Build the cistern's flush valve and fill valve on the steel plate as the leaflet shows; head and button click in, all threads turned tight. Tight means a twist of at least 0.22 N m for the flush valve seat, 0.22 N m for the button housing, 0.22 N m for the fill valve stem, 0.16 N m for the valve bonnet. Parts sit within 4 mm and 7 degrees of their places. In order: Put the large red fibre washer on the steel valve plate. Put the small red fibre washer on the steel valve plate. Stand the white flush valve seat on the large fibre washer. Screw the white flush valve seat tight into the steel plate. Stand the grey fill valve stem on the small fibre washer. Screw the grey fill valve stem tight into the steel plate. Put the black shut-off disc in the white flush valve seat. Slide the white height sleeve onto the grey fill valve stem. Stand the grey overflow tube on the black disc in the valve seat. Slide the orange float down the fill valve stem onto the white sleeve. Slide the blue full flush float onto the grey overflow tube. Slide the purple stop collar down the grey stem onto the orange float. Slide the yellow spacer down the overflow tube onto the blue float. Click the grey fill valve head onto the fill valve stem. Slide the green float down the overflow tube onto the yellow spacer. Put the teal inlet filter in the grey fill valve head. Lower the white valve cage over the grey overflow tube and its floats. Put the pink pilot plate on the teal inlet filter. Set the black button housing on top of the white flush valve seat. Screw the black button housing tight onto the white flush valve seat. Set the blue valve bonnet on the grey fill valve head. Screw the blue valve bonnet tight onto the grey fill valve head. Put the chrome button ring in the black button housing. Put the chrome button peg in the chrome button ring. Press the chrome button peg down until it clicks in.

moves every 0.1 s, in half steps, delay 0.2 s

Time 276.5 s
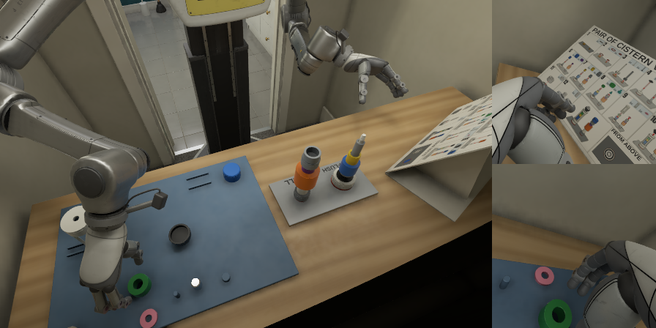C552 R436632282500600500478500403056t513515634i525587636m507587635r489544571e369564357 L592614400523546414403500474104t509510633i525388635m506387635r489387631e543610520

R502528502
R500528502
R502524502
R500512502
hold
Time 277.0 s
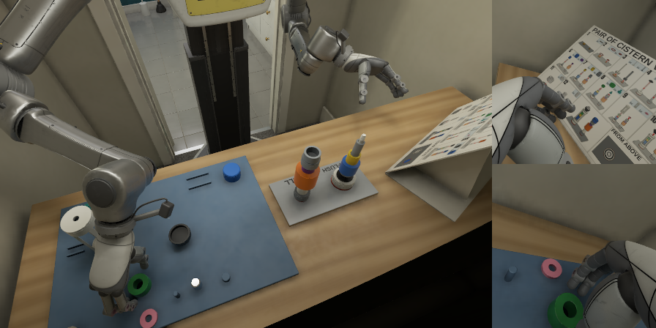C552 R436639282499600500477500403056t513515634i525587636m507587635r489544571e371569358 L592614400523546414403500474104t509510633i525388635m506387635r489387631e543610520

hold
hold
R502498502
hold
R502498502
hold
R502498502
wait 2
Rt500502500i500498500m500498500
Rt501505500i500495500m500495500
Rm500495500
Rt501504500i500495500m500495500
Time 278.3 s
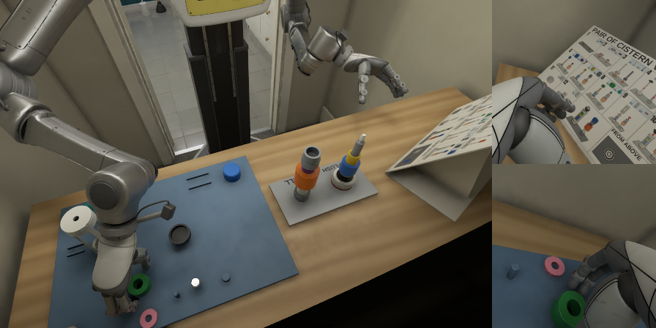C552 R436640282499600500477500403054t513515634i525586636m507586635r489544571e371569358 L592614400523546414403500474104t509510633i525388635m506387635r489387631e543610520

Rt501504500i500495500m500495500
Ri500495500m500495500
Rt501503500i500494500m500495500
Rt501503500i500494500m500495500
Rt500499500i500494500m500495500
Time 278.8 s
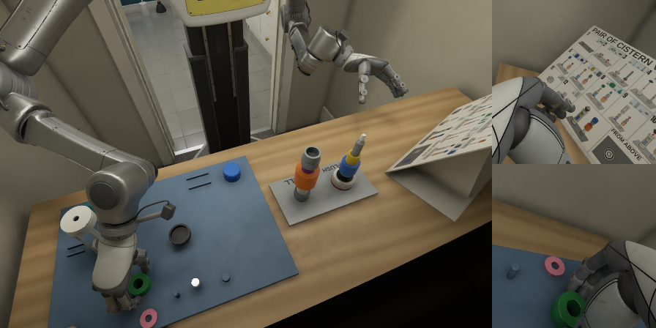C552 R436640282499600500477500403040t514522634i525578636m507578635r489544571e371569358 L592614400523546414403500474104t509510633i525388635m506387635r489387631e543610520

Rt500503499i500499499m500499499
Rt501508499i500498499m500498499r500500499
Rt501514498i500497499m500497499r500500497
R502494502t501512498i499495499
R502480504500498500500t501512498i499493499m500494498r500500497
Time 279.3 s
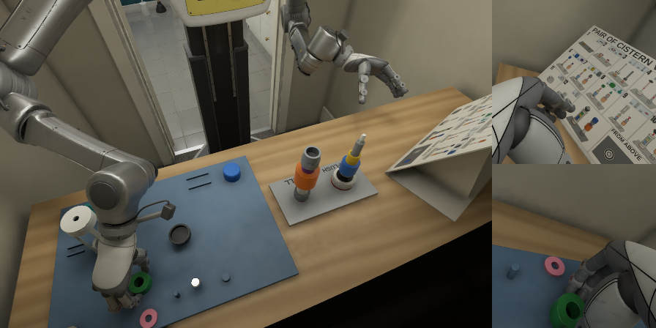C552 R436640282499600500477500403037t514521634i526575635m507575635r489544571e371569358 L592614400523546414403500474104t509510633i525388635m506387635r489387631e543610520

R508462506t501511499m500493498r500500497e494478492
R528444513500496500500t501511499r500500497e501476484
R553434524500494500500t501512498r500500497e513480478
R581432535500492500500e529490473
R600434544500490500500t501512497r500501497e545498468
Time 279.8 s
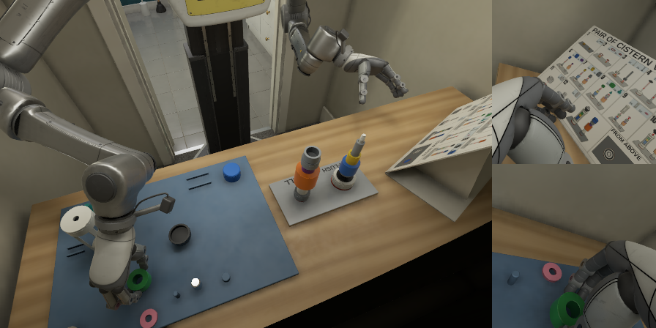C552 R440632284500600500479500402036t514523634i526574636m507575635r489544565e371565355 L592614400523546414403500474104t509510633i525388635m506387635r489387631e543610520

R610440548500490500500t501512497e559504462
R612444548502490500500t501512497r500501498e568504461
R612446546502490500500t501512498r500501498e578506461
R612448546500488500500e583504463
R614450546500486500500e589500463
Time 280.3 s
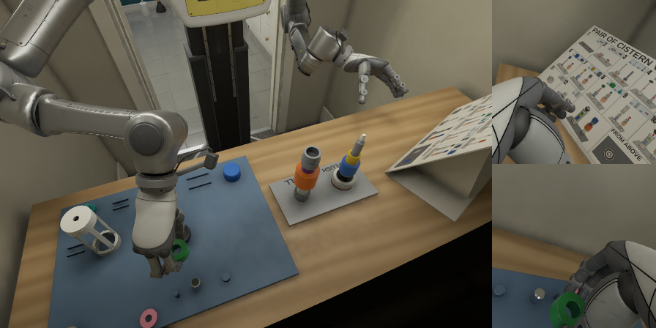C552 R463618293500600500486500401036t514523634i526574636m507575635r489545562e382565348 L592614400523546414403500474104t509510633i525388635m506387635r489387631e543610520

R614450546500486500500t501512498r499501500e593498465
R614450544502484500500e597498470
R614452542502484500500e599490472
R614454544500484500500e603486476
R612454546500484500500e603484482
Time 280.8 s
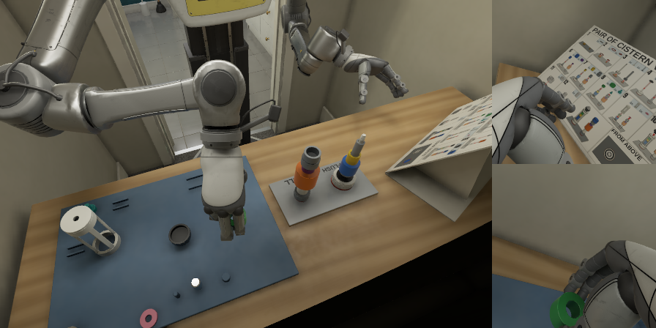C552 R492605305500600500498500400036t514523634i526574636m507575635r489546560e404565340 L592614400523546414403500474104t509510633i525388635m506387635r489387631e543610520

R610456552500484500500e604486490
R608456556500486498500e604486496
R606460564500488498500e606482500
R603460570500490498500e604464500
R599460576500492500500e600426494
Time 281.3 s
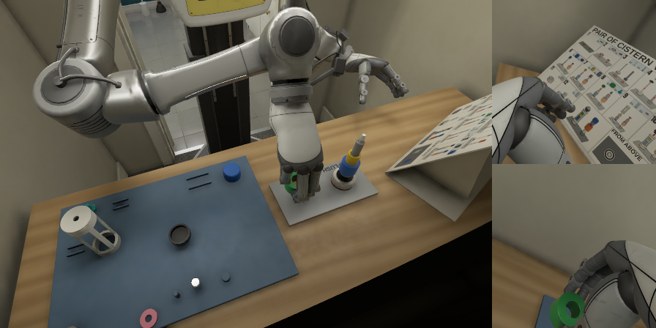C552 R524593318500600500512500401036t514523634i526574636m507575635r488546561e436561336 L592614400523546414403500474104t509510633i525388635m506387635r489387631e543610520

R595462578500494500500e596390492
R587470579500494498500e594384500
R579478577e588398511
R566496567e575442521
R550512552e563474524
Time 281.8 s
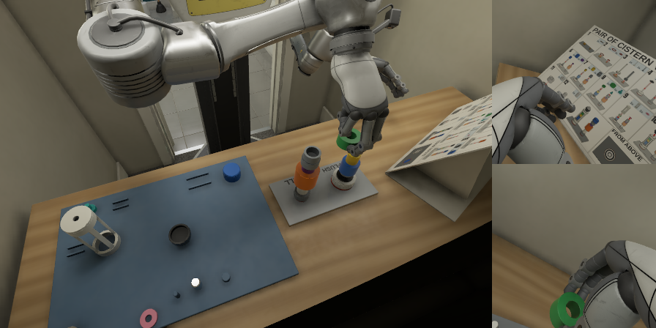C552 R549585338500600499519500402036t514523634i526574636m507575635r488546561e462537336 L592614400523546414403500474104t509510633i525388635m506387635r489387631e543610520

R529528533502498500500e541484518
R513530517e520490509
R502520506500498498500e504502502
hold
hold
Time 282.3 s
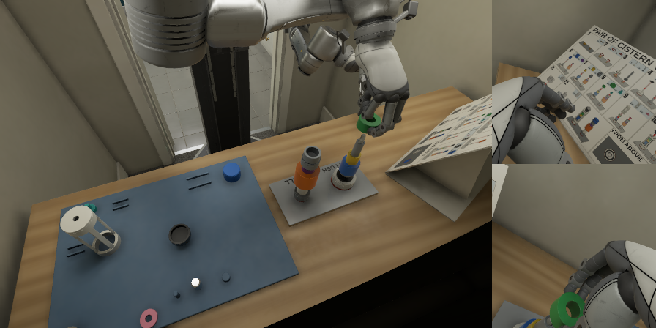C552 R559589347499600500519500402036t514523634i526574636m507575635r488546561e471532340 L592614400523546414403500474104t509510633i525388635m506387635r489387631e543610520

R498498502
hold
hold
R494498502
hold
R494498500
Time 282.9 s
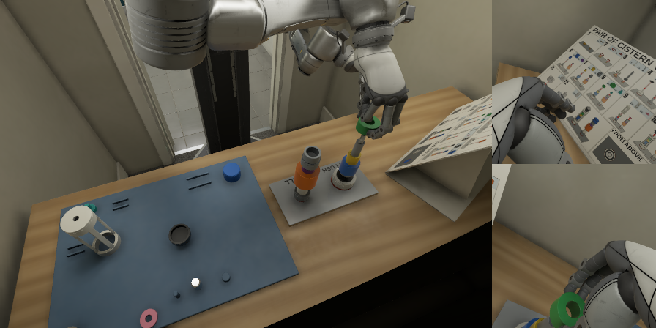C552 R559590347500600500520500402036t514523634i526574636m507575635r488546561e471533340 L592614400523546414403500474104t509510633i525388635m506387635r489387631e543610520

hold
hold
hold
R498508498
R498520496502500500500
R498532496
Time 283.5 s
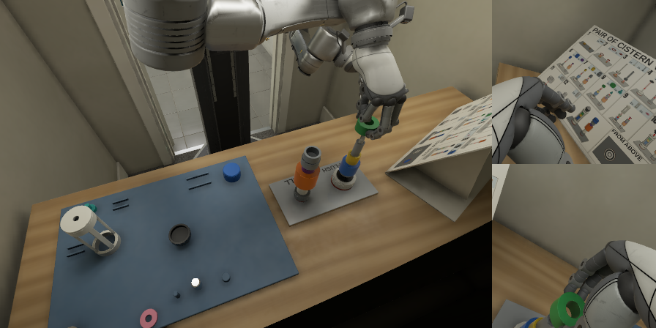C552 R559591347500600500520500402036t514523634i526574636m507575635r488546561e470533339 L592614400523546414403500474104t509510633i525388635m506387635r489387631e543610520

R498534498
R498528500
R498520502
R496514502
R496510502
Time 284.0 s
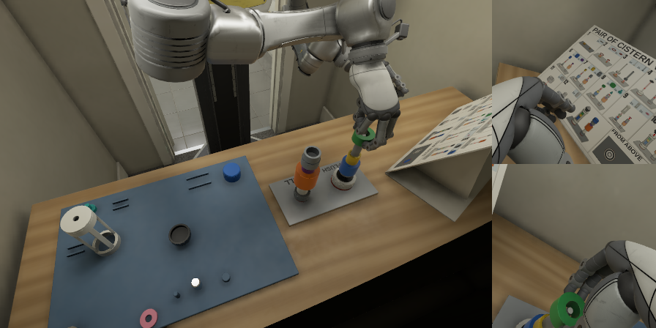C552 R559599346500600501520501402036t514523634i526574636m507575635r488546561e470538340 L592614400523546414403500474104t509510633i525388635m506387635r489387631e543610520

hold
hold
R498500502
hold
hold
